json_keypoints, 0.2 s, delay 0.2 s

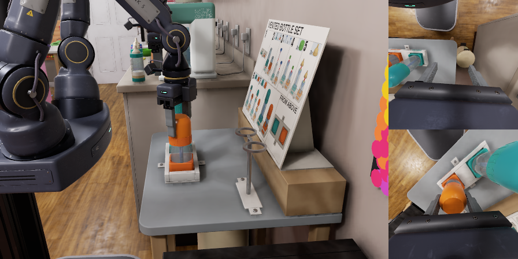R 399 -87 137, 0 0 -100, 53 85 0, 59. L 325 219 232, 0 0 -100, 0 100 0, 77. Base. Camera 440 -873 432, 0 93 -36, 100 -1 -3
{"right": {"points": [399.0, -86.6, 257.0, 378.2, -120.5, 137.1, 419.6, -53.5, 136.8]}, "left": {"points": [325.1, 219.2, 352.5, 325.2, 267.9, 232.4, 324.8, 170.4, 232.5]}, "base": [0.0, 0.0, 0.000]}

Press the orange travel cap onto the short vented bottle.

{"right": {"points": [399.2, -86.4, 254.4, 374.9, -125.9, 134.6, 423.1, -47.9, 134.2]}, "left": {"points": [325.6, 219.3, 351.9, 325.6, 268.0, 231.9, 325.3, 170.6, 232.0]}}
